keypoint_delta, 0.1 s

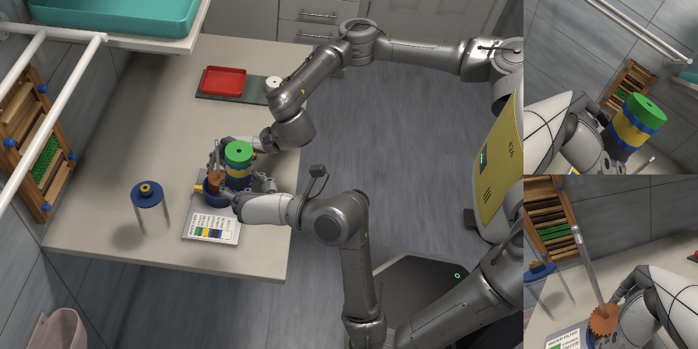R -78 950 739, -48 71 -52, -73 2 69, 35, tips 12 13 135, 16 81 136, 7 47 80, -11 43 72. L -24 781 600, -36 38 85, 92 -2 40, 33, tips 13 -16 134, 17 -81 136, 7 -49 68, -11 -47 60. Camera 1033, 2 79 62, 100 -3 0

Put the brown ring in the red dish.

R500500500487500512514499487t501514498i502484497m500500497r500500497 L500500500486500493514499506t498477495i502521495m500501501r500501501
